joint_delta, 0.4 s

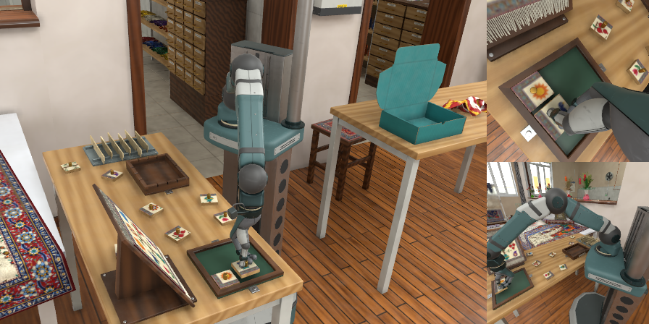R joints -39 52 76 52 146, 542 405 45, 17 58 -80, -23 -77 -60, 0, tips 45 49 118, 20 43 118, 5 41 112. Torso joints 630. Base. Camera 1399 936 864, -74 -49 -46, -58 82 5

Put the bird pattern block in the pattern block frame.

R501500506490502500t498500500i500500500 B500500500
